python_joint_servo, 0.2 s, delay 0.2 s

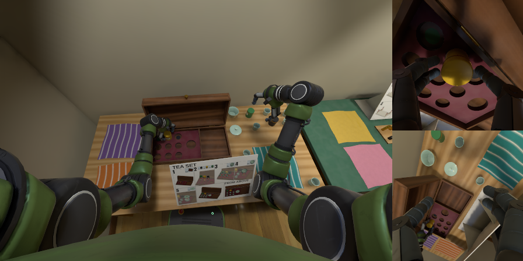R joints 16 15 120 36 -97 141, 563 -283 374, 17 3 -98, -77 -62 -15, 84, tips 0 -51 146, 12 50 147, -12 50 147. L joints 6 11 74 34 -61 120, 574 214 63, 0 0 -100, 72 -70 0, 60, tips 0 39 145, 12 -38 146, -12 -38 147. Torso joints 775. Base. Head 3 60. Camera 101 3 963, 49 3 -87, 5 -100 0
right.servo_j([0.281, 0.270, 2.099, 0.622, -1.700, 2.456])
right.gripper.move(0.084)
right.move_thumb(0.000, -0.051, 0.146)
right.move_index(0.012, 0.050, 0.147)
right.move_middle(-0.012, 0.050, 0.147)
left.servo_j([0.098, 0.183, 1.298, 0.601, -1.066, 2.086])
left.gripper.move(0.060)
left.move_thumb(0.000, 0.039, 0.145)
left.move_index(0.012, -0.038, 0.146)
left.move_middle(-0.012, -0.038, 0.147)
torso.move(0.775)
base.move(0.000, 0.000, 0.000)
head.move(0.051, 1.051)

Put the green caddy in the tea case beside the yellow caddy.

right.gripper.move(0.085)
right.move_index(0.012, 0.051, 0.147)
right.move_middle(-0.012, 0.051, 0.147)
left.servo_j([0.098, 0.136, 1.590, 0.545, -1.271, 2.230])
left.gripper.move(0.062)
left.move_thumb(0.000, 0.040, 0.145)
left.move_index(0.012, -0.039, 0.146)
left.move_middle(-0.012, -0.039, 0.147)
head.move(0.052, 1.050)
